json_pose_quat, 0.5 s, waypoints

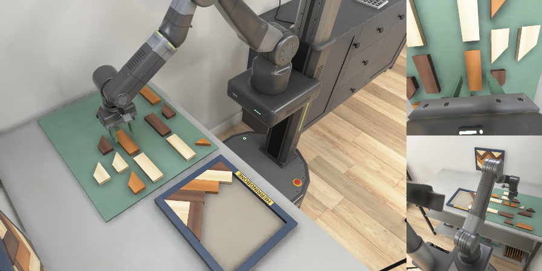R 644 -125 61, 0 0 -100, 100 2 0, 55. Base. Camera 889 605 855, -42 -52 -74, -78 63 0
{"arm": {"position": [0.644, -0.125, 0.061], "rotation": [0.001, -0.702, -0.712, 0.000], "gripper": 0.055}, "base": [0.000, 0.000, 0.000]}

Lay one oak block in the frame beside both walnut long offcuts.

{"arm": {"position": [0.644, -0.126, 0.034], "rotation": [0.000, -0.702, -0.712, 0.000]}}
